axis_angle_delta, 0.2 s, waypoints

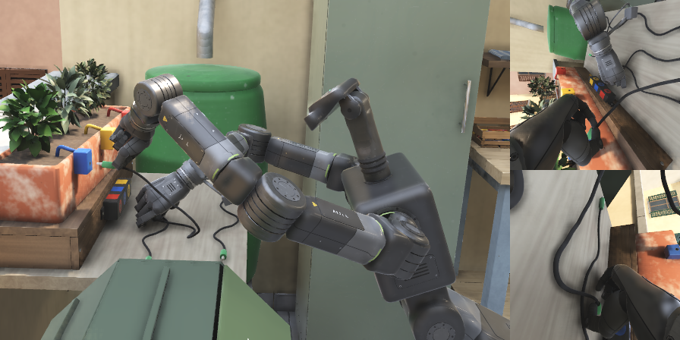R 666 -9 1, 55 -33 -77, 52 85 0, 13, tips 17 27 106, 17 67 108, 6 44 74, -10 40 66, -21 39 59. L 703 143 183, 62 7 -78, 7 99 14, 0, tips 18 -37 107, 19 -52 108, 6 -45 62, -10 -44 56, -22 -42 51. Base. Camera 425 1451 600, -1 -95 -30, -100 0 4

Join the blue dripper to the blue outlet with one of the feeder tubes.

right position: -0.1 -0.1 -0.1; rotation: 0.44 0.88 -0.16 1.6; gripper: 1.4; thumb: 0.0 0.1 0.0; index: 0.0 -0.2 0.0; middle: 0.0 0.0 0.0; ring: 0.0 0.1 0.0; little: 0.0 0.0 0.0
left position: 0.0 0.0 0.0; rotation: 0.31 -0.66 -0.69 0.3; thumb: 0.2 -1.7 -1.0; index: 0.3 1.5 -1.1; middle: 0.0 0.1 0.0; ring: 0.0 0.0 0.0; little: 0.0 0.0 0.0
base: 0.1 0.0 0.0
